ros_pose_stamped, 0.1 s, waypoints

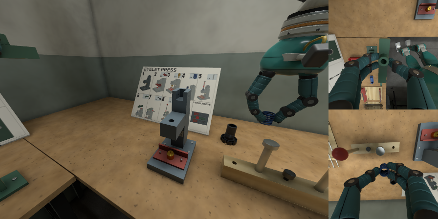R 459 -174 178, -1 -1 -100, 26 97 -1, 14, tips 0 -15 145, 12 16 146, -12 15 146. L 339 330 313, -1 1 -100, -31 -95 -1, 14, tips 0 16 145, 12 -15 146, -12 -15 146. Base. Head 11 23. Camera 194 18 285, 90 17 -39, 19 -98 0
right_pose: {position: {x: 0.4593, y: -0.1742, z: 0.1779}, orientation: {x: -0.129, y: -0.992, z: 0.003, w: 0.003}}
right_gripper: {position: 0.0138}
right_thumb: {thumb_x: 0.0000, thumb_y: -0.0152, thumb_z: 0.1453}
right_index: {index_x: 0.0115, index_y: 0.0163, index_z: 0.1464}
right_middle: {middle_x: -0.0115, middle_y: 0.0152, middle_z: 0.1465}
left_pose: {position: {x: 0.3386, y: 0.3300, z: 0.3128}, orientation: {x: -0.987, y: 0.160, z: 0.008, w: 0.005}}
left_gripper: {position: 0.0140}
left_thumb: {thumb_x: 0.0000, thumb_y: 0.0162, thumb_z: 0.1446}
left_index: {index_x: 0.0115, index_y: -0.0148, index_z: 0.1462}
left_middle: {middle_x: -0.0115, middle_y: -0.0149, middle_z: 0.1465}
base: {forward: 0.0000, left: 0.0000, turn_left: 0.000}
head: {pan: 0.191, tilt: 0.401}

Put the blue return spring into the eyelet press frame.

right_pose: {position: {x: 0.4491, y: -0.0863, z: 0.2044}, orientation: {x: -0.132, y: -0.991, z: 0.003, w: 0.004}}
right_gripper: {position: 0.0007}
right_thumb: {thumb_x: 0.0000, thumb_y: -0.0056, thumb_z: 0.1416}
right_index: {index_x: 0.0115, index_y: 0.0102, index_z: 0.1440}
right_middle: {middle_x: -0.0115, middle_y: 0.0091, middle_z: 0.1444}
left_pose: {position: {x: 0.3385, y: 0.3290, z: 0.3142}, orientation: {x: -0.987, y: 0.163, z: 0.006, w: 0.000}}
left_gripper: {position: 0.0009}
left_thumb: {thumb_x: 0.0000, thumb_y: -0.0053, thumb_z: 0.1339}
left_index: {index_x: 0.0115, index_y: 0.0041, index_z: 0.1382}
left_middle: {middle_x: -0.0115, middle_y: 0.0040, middle_z: 0.1385}
base: {forward: 0.0000, left: -0.0002, turn_left: 0.000}
head: {pan: 0.185, tilt: 0.400}
